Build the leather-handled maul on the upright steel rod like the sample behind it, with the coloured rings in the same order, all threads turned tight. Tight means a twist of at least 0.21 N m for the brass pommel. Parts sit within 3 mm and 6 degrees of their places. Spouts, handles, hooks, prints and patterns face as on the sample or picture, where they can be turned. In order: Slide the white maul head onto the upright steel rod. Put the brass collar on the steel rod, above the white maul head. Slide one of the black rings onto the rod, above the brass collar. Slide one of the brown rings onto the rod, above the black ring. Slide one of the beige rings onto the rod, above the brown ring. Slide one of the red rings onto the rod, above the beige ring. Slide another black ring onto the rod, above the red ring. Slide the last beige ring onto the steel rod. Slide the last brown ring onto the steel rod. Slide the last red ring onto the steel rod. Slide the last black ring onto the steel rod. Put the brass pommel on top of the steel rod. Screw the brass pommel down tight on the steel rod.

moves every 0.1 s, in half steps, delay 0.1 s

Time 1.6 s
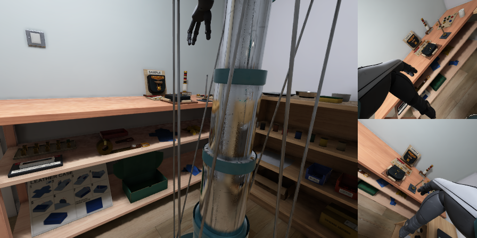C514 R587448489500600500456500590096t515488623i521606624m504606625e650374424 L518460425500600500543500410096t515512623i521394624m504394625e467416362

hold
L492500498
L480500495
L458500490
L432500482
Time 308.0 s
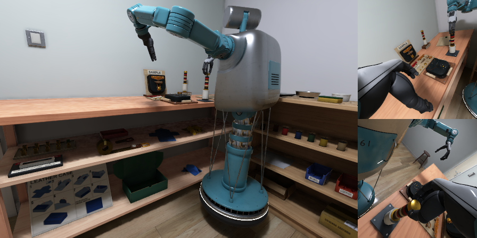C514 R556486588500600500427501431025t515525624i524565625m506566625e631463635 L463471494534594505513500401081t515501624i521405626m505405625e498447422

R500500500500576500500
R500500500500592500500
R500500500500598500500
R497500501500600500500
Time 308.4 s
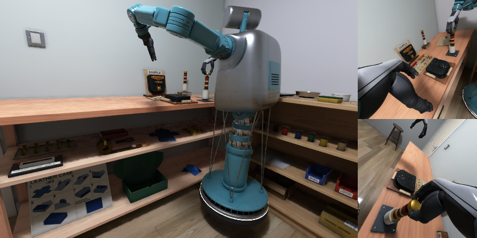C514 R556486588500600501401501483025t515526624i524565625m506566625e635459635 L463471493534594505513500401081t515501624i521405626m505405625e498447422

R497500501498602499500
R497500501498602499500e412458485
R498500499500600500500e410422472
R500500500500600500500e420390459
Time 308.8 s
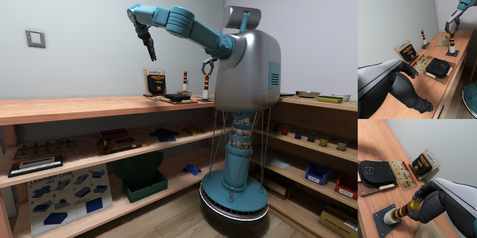C514 R556486588501600500416501555025t515525624i524565625m506566625e621452634 L463471494534594505513500401081t515501624i521405626m505405625e498447422

R500500500500600500500t504525492m500488496e430376445 Le500500500
R501500503500600500500e438380431
R501500503500602500500e448386420
R502500501500600500500e459400417
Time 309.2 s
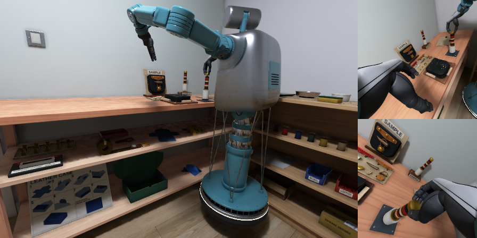C514 R556486588501600500476500597025t515526624i524565625m506566625e606428623 L463471494534594505513500401081t515501624i521405626m505405625e498447422

R500500500500586500500e470428428
R500500500499566502500e477460448
R500500500499538502500
hold
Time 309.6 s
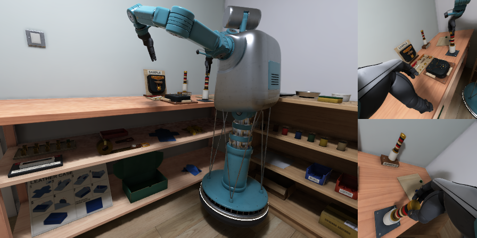C514 R556486588500600500533500594025t516525624i524565625m506566625e598412607 L463471493534594505513500401081t515501624i521405626m505405625e498447422

hold
hold
R500500500500504500500t501513497i499494499m500494498
R500500500500506500500t499500500i500499500m500499500
R500500500500496500500t500499500i500501500m500501500
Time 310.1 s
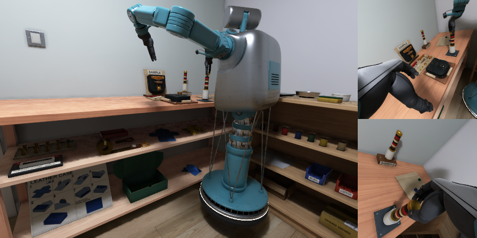C514 R556486588500600500536500593026t516525624i524565625m506566625e597411607 L463471494534594505513500401081t515501624i521405626m505405625e498447422

R500500500500484500500t500499500i500502500m500502500
R500500500500464500500t500499500i500502500m500502500
R500500500498444499500t500498500i500502500m500503500
R501500498498420499500t500494500i500507500m500507500e545498530
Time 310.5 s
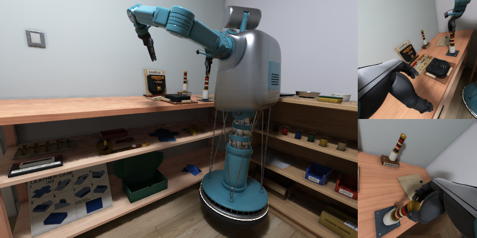C514 R556486588500600500524500597031t516522624i524567625m506569625e599411608 L463471493534594505513500401081t515501624i521405626m505405625e498447422

R501502498500402500500
R501500498499396502500t500497500i500505500
R500500500499394502500e591528558
R500500500500394500500t500501500
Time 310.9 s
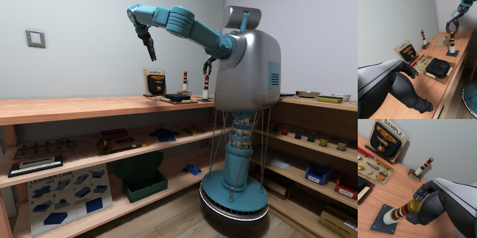C514 R556486588500600500458501591043t516517624i524574625m506575625e611413617 L463471493534594505513500401081t515501624i521405626m505405625e498447422

R501500498500394500500
R503500499500398500500e597556543
R502500501500402500500
R500500500500406500500
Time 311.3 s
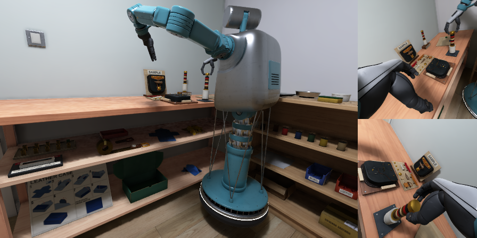C514 R556486588501600500406501534042t516518624i524575625m506576625e632423628 L463471494534594505513500401081t515501624i521405626m505405625e498447422

R499500502500410500500
R499500502500414500500
R499500502500414500500e494568522
R502502501500410500500e469590522
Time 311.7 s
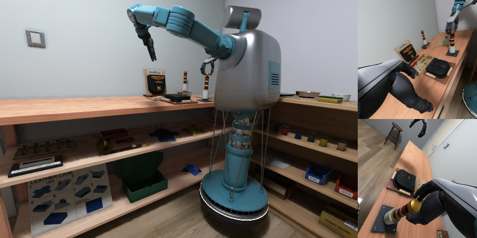C514 R556486588501600500405501468042t516518624i524575625m506576625e641433632 L463471494534594505513500401081t515501624i521405626m505405625e498447422

R502502501500402500500
R500500500500396500500
R500500500500392500500
R500502500500392500500
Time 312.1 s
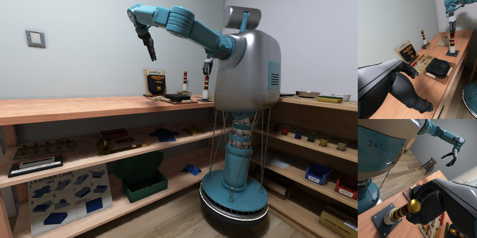C514 R556486588500600500449500414042t516518624i524575625m506576625e631447635 L463471494534594505513500401081t515501624i521405626m505405625e498447422

R500502500502392501500e410506481
R500500500502392501500e406490472
R500500500502394501500
R498500499503394499500e416484462
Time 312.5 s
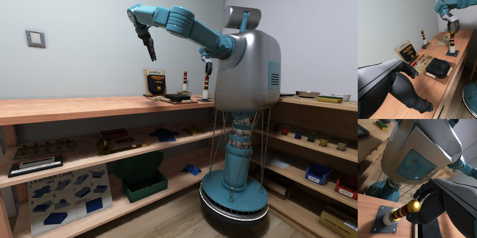C514 R556486588499600499527500404042t516518624i524575625m506576625e612450631 L463471494534594505513500401081t515501624i521405626m505405625e498447422

R497502501503392499500e426450456
R497500501503392502500e444418452
R500498500502394501500e459408450
R502498501502396501500e467424452
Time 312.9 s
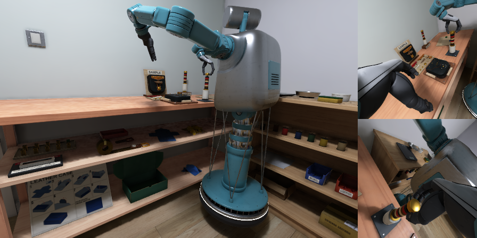C514 R556486588499600499588500452042t516518624i524575625m506576625e597441622 L463471494534594505513500401081t515501624i521405626m505405625e498447422

R500500500500408500500e479444460
R500502500500426500500
R500500500500456500500
R500498500
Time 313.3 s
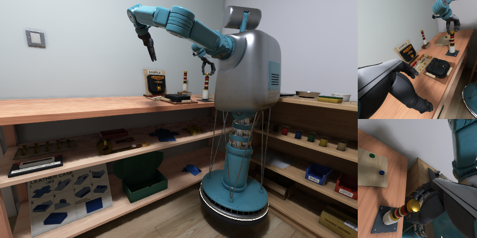C514 R556486588500600499598500518042t516518624i524575625m506576625e591429614 L463472493534594505513500401081t515501624i521405626m505405625e498447422

hold
hold
hold
hold
Rt499505500i500495500m500495500
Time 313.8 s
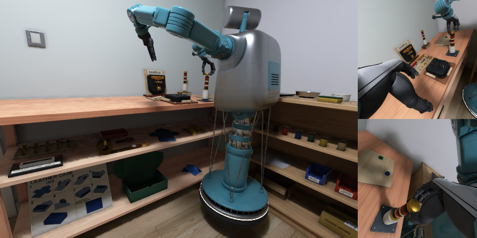C514 R556486588500600499597500524042t516518624i524575625m506576625e591429614 L463471494534594505513500401081t515501624i521405626m505405625e498447422

hold
Rt500505500i500495500m500495500
Rt500504500i500495500m500495500
Rt500504500i500495500m500495500
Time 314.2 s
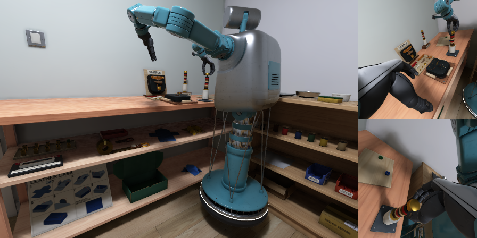C514 R556486588500600499597500524032t515523624i524569625m506570625e591429614 L463471493534594505513500401081t515501624i521405626m505405625e498447422

Rt500499500i499500500m500495500
Rt500504499i499498499m500498499
Rt501515496i499494498m500494497
Rt502524493i499489497m500491496
Rm500490496
R500500500500510500500
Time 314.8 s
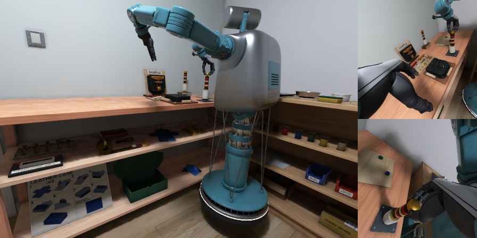C514 R556486588500600499597500524026t515526624i524567625m506567625e591429614 L463471494534594505513500401081t515501624i521405626m505405625e498447422

R500500500500532500500e502498501
R500500500500558500500
R498500499500582500500e521500516
R498500499500594500500
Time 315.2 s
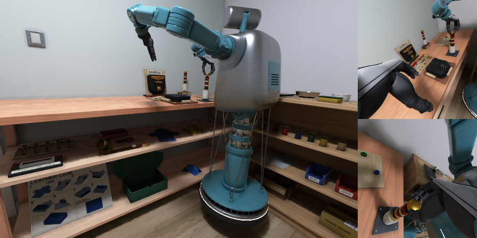C514 R556486588500600500600500493026t515526624i524567625m507567625e592429615 L463471493534594505513500401081t515501624i521405626m505405625e498447422

R498500499500596500500t502522493i498489497m499489496e540498527
R498500499500598500500t502524493m499488496
R498500499500598500500e561498534
R500500500500598500500e568508538
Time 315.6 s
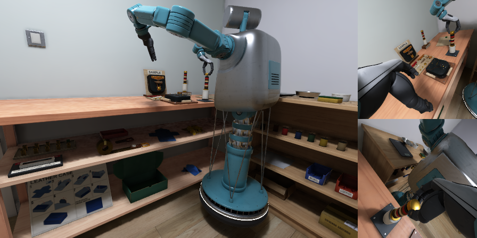C514 R555486588500600500570500428026t515526624i524567625m506567625e600429621 L463471494534594505513500401081t515501624i521405626m505405625e498447422

R500500500500598500500t502524492i498488497m500488495e575524542
R497500501500598500500
R497500501500598500500
R499500502500598500500e584478510
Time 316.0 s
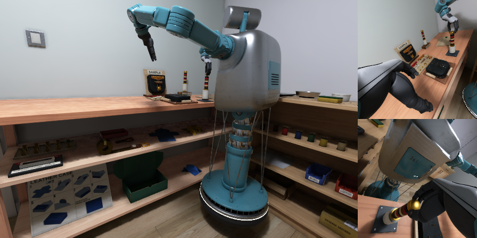C514 R555486588500600501503501400026t515526624i524567625m506567625e616432629 L463471494534594505513500401081t515501624i521405626m505405625e498447422

R499500502499598502500
R497500501501598503500
R497500501500598500500e559436473
R499500502498590499500
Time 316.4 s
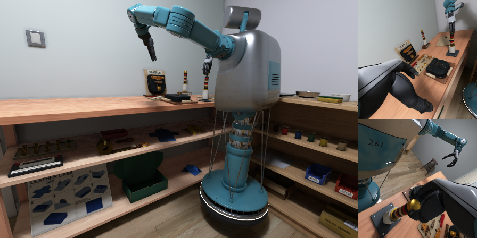C514 R555486588500600501436501424026t515526624i524567625m506567625e633426629 L463471494534594505513500401081t515501624i521405626m505405625e498447422

R499500502499576502500e525438464
R498500499499554502500e514462476
R498500499497528501500
hold
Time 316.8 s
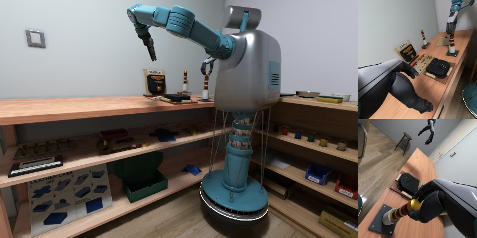C514 R555486588500600500407500463026t515526624i524567625m506567625e640413622 L463471493534594505513500401081t515501624i521405626m505405625e498447422

hold
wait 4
R497500501
hold
hold
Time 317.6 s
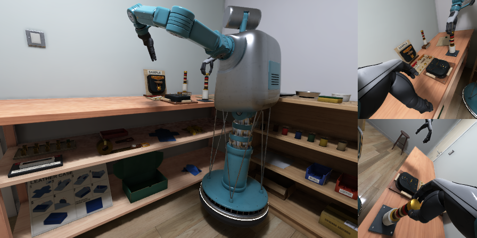C514 R555486588500600500407500464026t515526624i524567625m506567625e640412622 L463471493534594505513500401081t515501624i521405626m505405625e498447422

hold
R500502500500504500500t501514497i499493499m500493498e498498499
R500502500500506500500t500501500i500499500m500499500e500500500
R500502500500498500500t500499500i500501500m500501500e501514510
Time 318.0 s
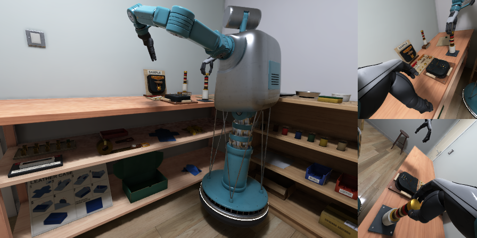C514 R555486588500600500406500466027t515526624i524567625m506567625e639412622 L463471493534594505513500401081t515501624i521405626m505405625e498447422

R500502500500484500500t500499500i500502500m500502500e502532522
R500502500500464500500t500499500i500502500m500502500
R500500500500446500500t500498500i500503500m500503500
R500500500500424500500t500494500i500506500m500506500
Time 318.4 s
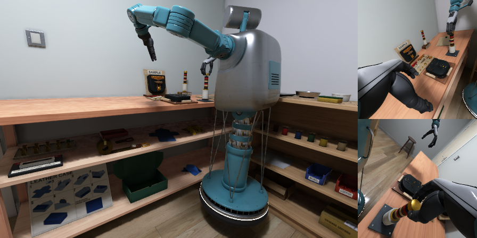C514 R555487588500600500414500449032t515523624i524569625m506570626e639419626 L463471493534594505513500401081t515501624i521405626m505405625e498447422

R500500500502406501500t500494500e450568527
R501500498500398500500t500496500
R501500498500396500500t500499500e417534501
R501502498500394500500
